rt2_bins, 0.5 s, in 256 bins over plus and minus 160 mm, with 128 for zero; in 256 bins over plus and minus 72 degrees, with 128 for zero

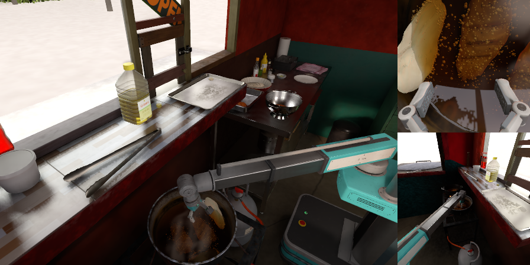R 616 673 771, -18 -16 -97, 3 98 -17, 70. Camera 271 1164 1628, 47 -67 -57, -82 -57 0

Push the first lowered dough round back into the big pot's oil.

0 127 118 129 121 121 112 148
